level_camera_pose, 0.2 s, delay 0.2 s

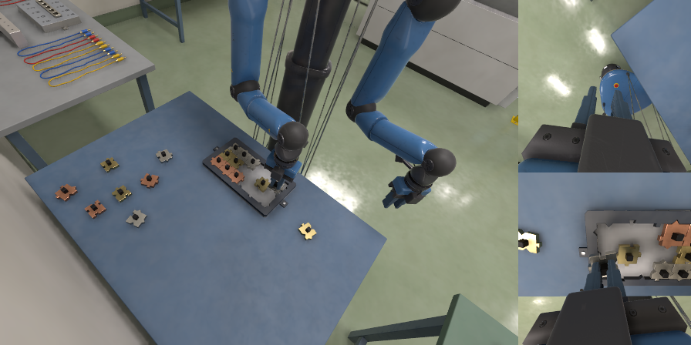R 146 702 455, 0 100 0, -86 0 50, 13. L 527 703 408, 0 100 0, -100 0 -4, 28. Base. Camera 791, 10 81 57, 99 -12 0
R536675364500600500414500550013 L632676352500600500400500496028 B500500500

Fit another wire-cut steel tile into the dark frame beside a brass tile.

R543683374500600500425500566000
